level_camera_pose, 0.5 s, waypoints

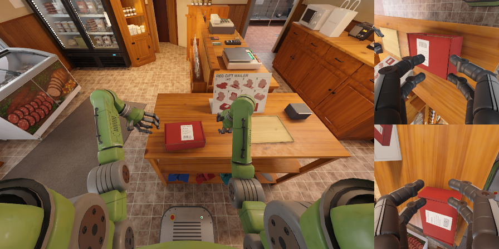R 199 559 437, -4 92 38, 10 38 -92, 40, tips 19 -28 147, 18 28 147, -18 28 147, -18 -28 147. L -177 532 402, 62 79 4, -78 62 -8, 40, tips 19 29 147, 18 -28 147, -18 -28 147, -18 28 147. Base. Head 0 52. Camera 1604, 0 79 62, 100 0 0
R550640359496592538510538408040t500500500i500500500m500500500r500500500 L456633351562579504422562492040t500500500i500500500m500500500r500500500 B500500500 E500500

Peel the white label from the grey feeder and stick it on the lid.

R556639359496591541510542410040i500501500 L456633351562579504422562492041
